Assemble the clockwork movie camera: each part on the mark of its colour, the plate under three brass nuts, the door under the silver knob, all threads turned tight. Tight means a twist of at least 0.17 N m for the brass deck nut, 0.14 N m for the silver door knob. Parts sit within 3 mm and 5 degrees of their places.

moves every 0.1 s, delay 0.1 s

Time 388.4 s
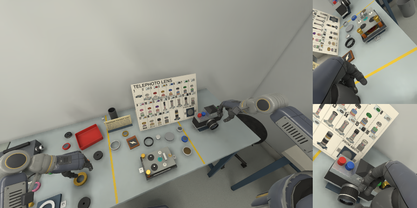C545 R584628352500600500473500596021t514529624i523564625m507565625r490540566l479539560e619584254 L415649293501600500411501454027t515482625i515425626m506456574r490459566l479461559e416629221

L444509475500495501500e497499498
L446510475499495500500e491496499
L446510475499495500500e485491496
L446511475500495501500e480488493
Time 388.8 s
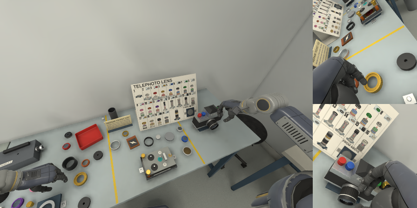C545 R584628352500600500473500596021t514529624i523564625m507565625r490540566l479539560e619584254 L388654281501600500416501446027t515482625i515425626m506456574r490459566l479461559e412627218

L447513476500495501500
L451515478500495501500
L458516481500496501500
L470517486500497500500
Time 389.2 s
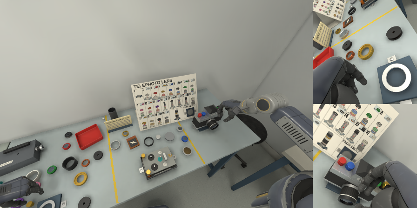C545 R584627352500600500473500596021t514529624i523564625m507565625r490540566l479539560e619584255 L366660272501600500420501440027t515482625i515425626m506456574r490459566l479461559e403621216

L482516491500498500500
L492510496
hold
hold
